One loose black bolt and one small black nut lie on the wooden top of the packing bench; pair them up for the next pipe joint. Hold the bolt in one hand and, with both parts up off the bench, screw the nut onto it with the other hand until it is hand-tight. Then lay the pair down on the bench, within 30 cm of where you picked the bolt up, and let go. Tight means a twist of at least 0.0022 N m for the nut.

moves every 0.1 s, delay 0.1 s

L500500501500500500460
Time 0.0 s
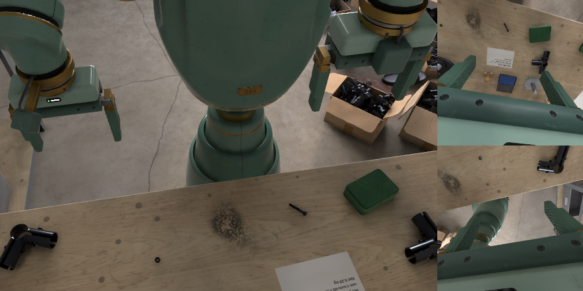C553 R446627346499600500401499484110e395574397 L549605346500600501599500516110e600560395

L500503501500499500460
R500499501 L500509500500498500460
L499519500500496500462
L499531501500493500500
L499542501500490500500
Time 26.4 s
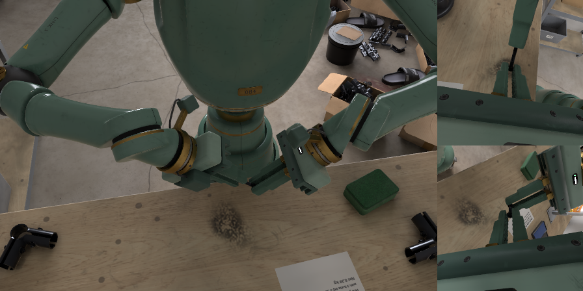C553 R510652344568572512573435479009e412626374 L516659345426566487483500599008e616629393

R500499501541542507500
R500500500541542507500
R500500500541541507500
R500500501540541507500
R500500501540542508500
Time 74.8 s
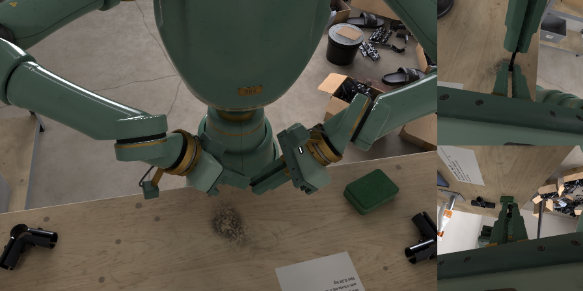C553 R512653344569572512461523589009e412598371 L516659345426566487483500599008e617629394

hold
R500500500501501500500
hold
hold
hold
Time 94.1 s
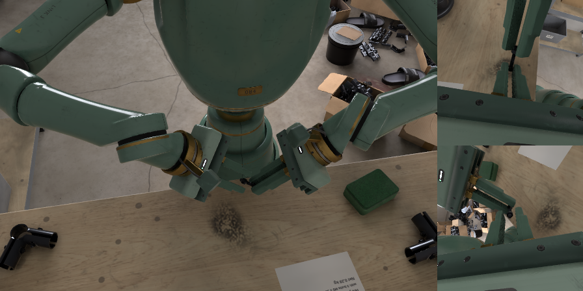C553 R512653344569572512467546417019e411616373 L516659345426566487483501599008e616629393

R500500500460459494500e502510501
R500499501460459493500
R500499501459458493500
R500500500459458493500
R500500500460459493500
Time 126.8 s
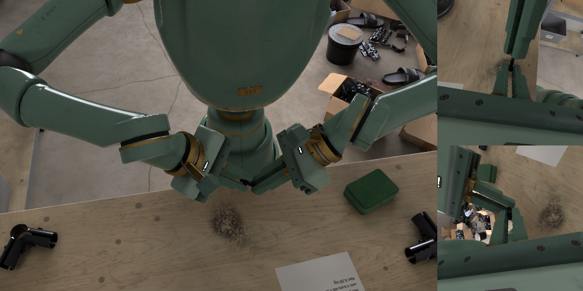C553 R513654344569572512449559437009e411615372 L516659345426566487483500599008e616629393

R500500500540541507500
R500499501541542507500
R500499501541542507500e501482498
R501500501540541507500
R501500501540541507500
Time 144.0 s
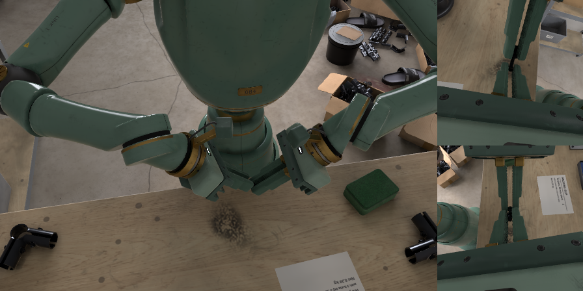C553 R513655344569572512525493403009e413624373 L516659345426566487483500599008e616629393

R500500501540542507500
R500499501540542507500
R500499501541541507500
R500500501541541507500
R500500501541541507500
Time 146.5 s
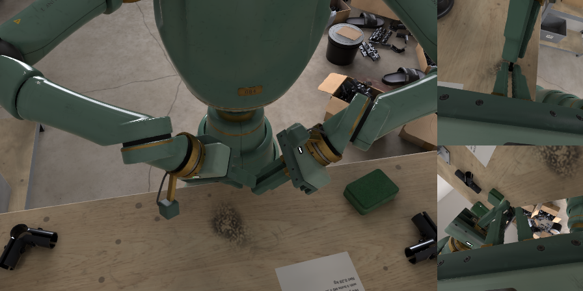C553 R513655344569572512428565524019e412609371 L516659345426566487483501599008e616629393

R500500500460458493500
R500500500460458493500
R500500501460459493500
R500499501459458493500
R501499501459458494500
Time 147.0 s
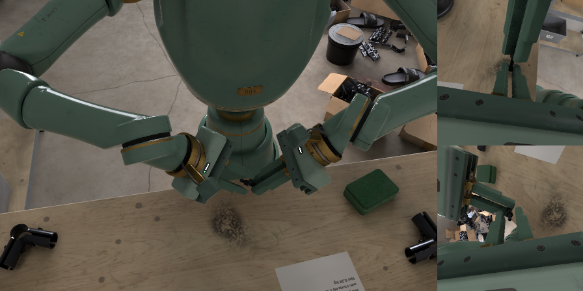C553 R513655344569572512460552424019e412617372 L516659345426566487483500599008e616629394

R501500500460459494500
R500500500460459493500
R500500501460459493500e501510502
R500500501459458493500
R500499500459459493500
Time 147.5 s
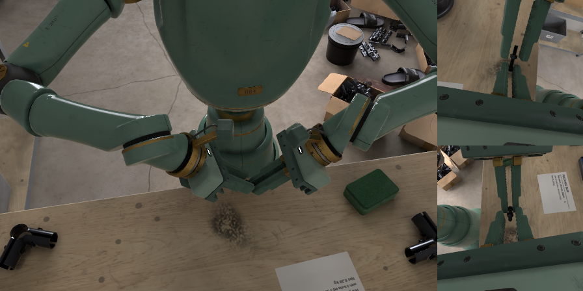C553 R513655344568572512537481409019e413624373 L516659345426566487483500599008e616629393

R500499500460459493500
R500500501460459494500
R500500501459459493500
R500500501459459493500
R500500501459458493500
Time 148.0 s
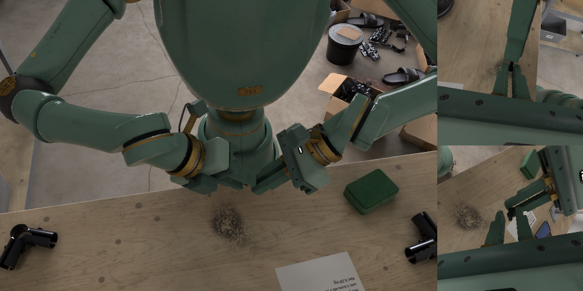C553 R513655344569572512573433484019e415631374 L516659345426566487483500599008e616629393

R500499500459458493500
R500500500463462494481
R500500501477476497500
hold
R501499500499499499500
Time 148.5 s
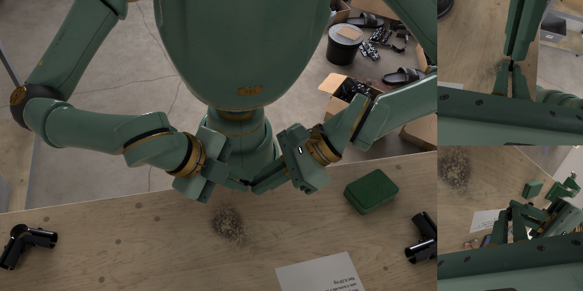C553 R513655344568572512544446572009e418637376 L516659345426566487484500599008e616629393

R501500500503503500500
R500500501517518503500
R500500501532534506500
R500500501539540507500
R500499500541541507500
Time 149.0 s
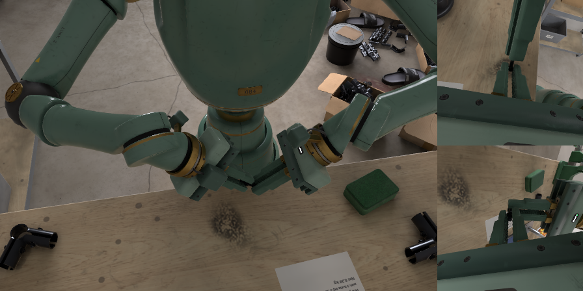C553 R513655344568572512566432533009e417635375 L516659345426566487484500599008e617629394

R500499500541542507500
R500500501540542507500
R500500501540542507500
R500500501540541507500
R500500500541541507500e496484497
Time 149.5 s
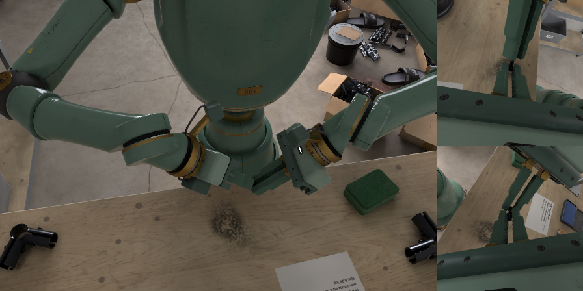C553 R513655344569572512557457430009e414628374 L516659345426566487484501599008e616629393

R501500500541542507500
R500499500541542507500
R500499501541542507500
R500500501540541507500
R500500501540541507500
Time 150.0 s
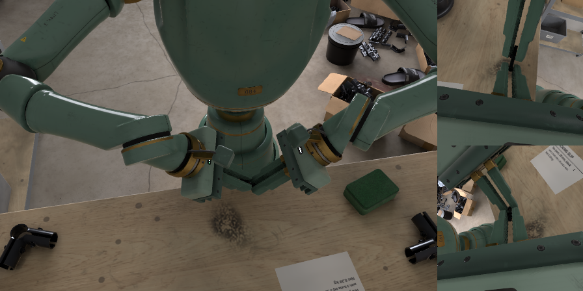C553 R513655344569572512493524403009e413620373 L516659345426566487483500599008e616629393

R501500501540541507500
R501500501540541507500
R500499501541541507500
R500500501541542507500e501483497
R500500500540542507500
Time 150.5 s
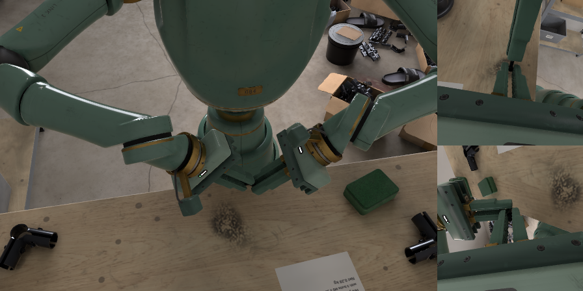C553 R513655344568572512432569476009e412613372 L516659345426566487483500599008e617629394

R500499501540541507500
R500500501540541506500
R501500501541542506500
R500500501541542507500
R501499500537538507510
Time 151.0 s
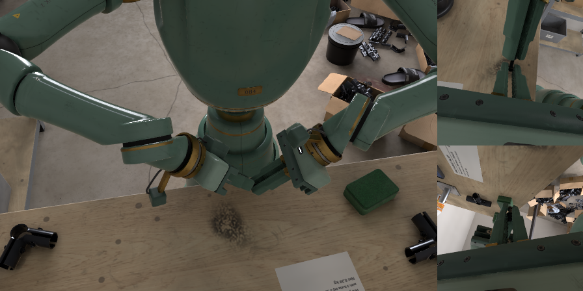C553 R513655344569572512447538576009e412605371 L516659345426566487483500599008e616629393

R501500500523524504500e502488499
hold
R499499501501501500500
hold
hold
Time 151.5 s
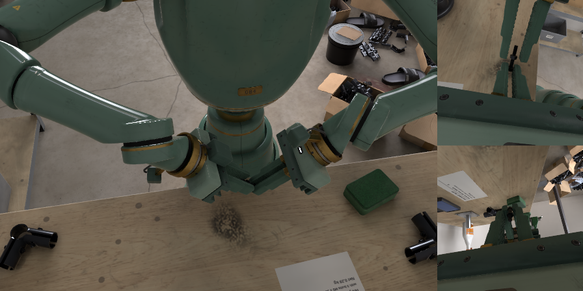C553 R513655344569572512480503598019e413600370 L516659345426566487483501599008e616629393

hold
R501500500483482497500
R500500501466464494500
R500500501460459493500
R500499500459459493500
R500499500459458493500e498513502
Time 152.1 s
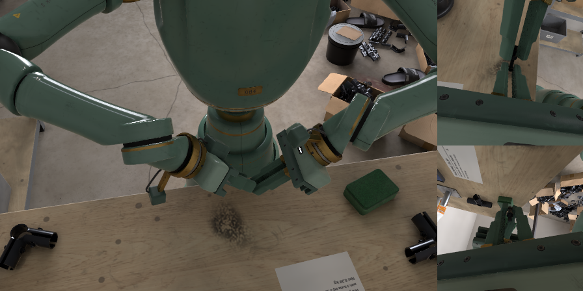C553 R513655344569572513444541572019e412606371 L516659345426566487483500599008e616629393

R500500501460458493500
R500500501459459493500
R500500500459459493500
R500499500459458493500
R500500501460458494500
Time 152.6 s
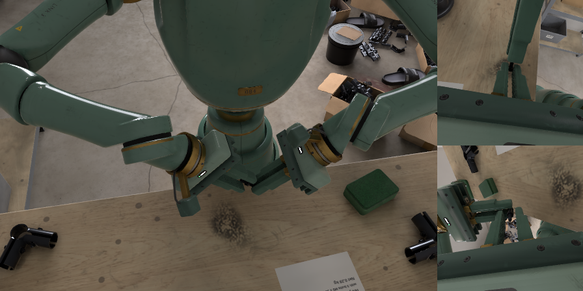C553 R513655344569572512434569470019e412614372 L516659345426566487483500599008e616629394

R500500501460458494500
R501500501459459493500e501510501
R500500500459459493500
R500499500460459493500
R500499501460458493500
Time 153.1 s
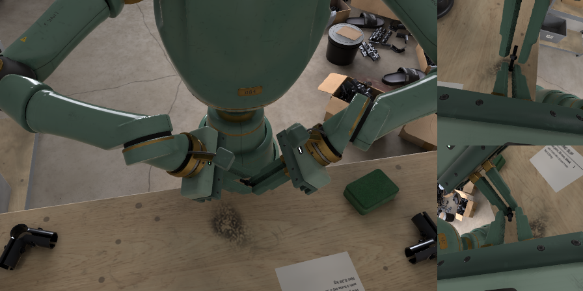C553 R513655344568572512498519402019e413621373 L516659345426566487483500599008e617629393

R500500501459458493500
R500500500459459493500
R500500501459459493500
R500500501460459494500
R500500501460459494500
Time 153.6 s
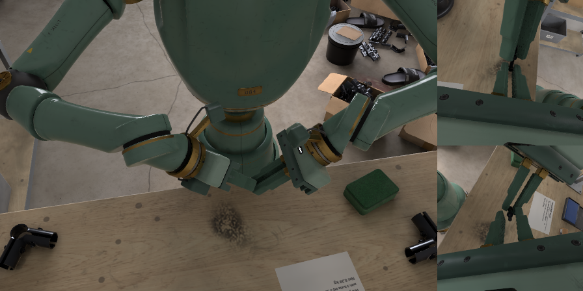C553 R513655344569572512560453435019e414629374 L516659345426566487483500599008e617629393

R501500500460458493500
R500499500459458493500
R500499500459458493500
R500500501463462493481
R500500501477476496500
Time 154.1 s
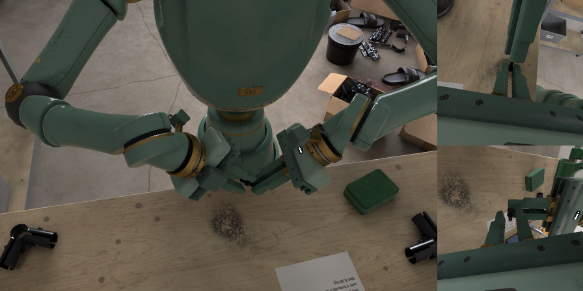C553 R513655344568572512564433539019e418636375 L516659345426566487483500599008e617629393

R500500501492492499500
hold
R500500501503503500500
R500499500517518503500
R501499500532534506500
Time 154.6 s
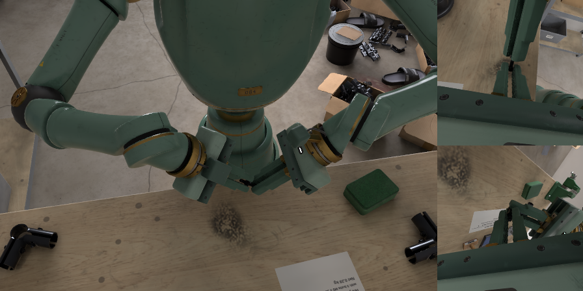C553 R513655344568572512545445571009e419638376 L516659345426566487484500599008e617629393

R501499501539540507500
R500500501541542507500
R500500500540542506500
R500500500540541507500e494484498
R500499501540541507500
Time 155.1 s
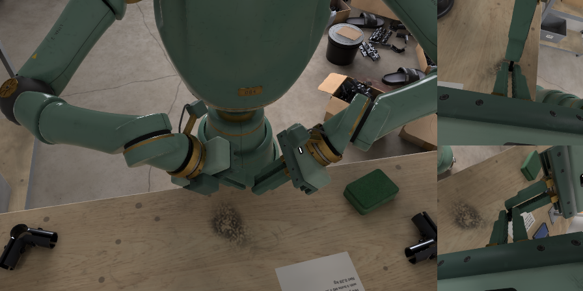C553 R514655344569572512572435478009e416631374 L516659345426566487483500599008e617629393

R500499501540542507500
R500500501541542507500
R500500500541542507500
R500500500541542507500
R500499501541541507500
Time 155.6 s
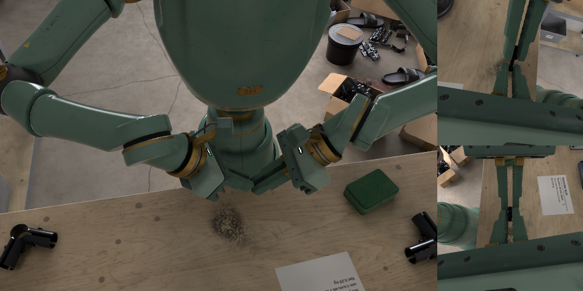C553 R513655344569572512525493403009e413624373 L516659345426566487483500599008e616629394

R500500501540541507500
R500500500540541507500
R500500501541541507500
R501499501541541507500
R501499501540541507500e500483497
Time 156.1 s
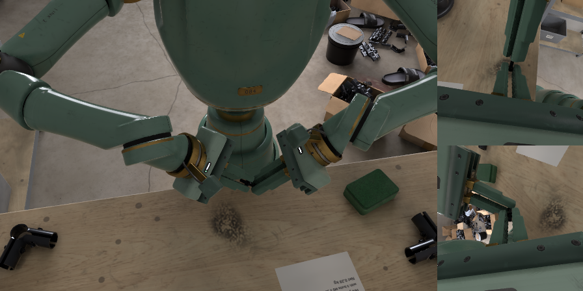C553 R513655344569572512449559437009e412617372 L516659345426566487483500599008e616629394

R500500501540541507500
R500500501541542507500
R500500500541542507500
R500499501540541507500
R501499501540541507500
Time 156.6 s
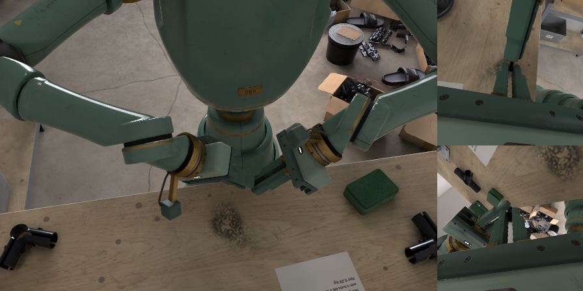C553 R514655344568572512429563531009e412608371 L516659345426566487483500599008e616629393

R501500501540542507500e503482498
R500500501537539506510
R500500501523524504500
R500500500508508501500
R500499500501501500500
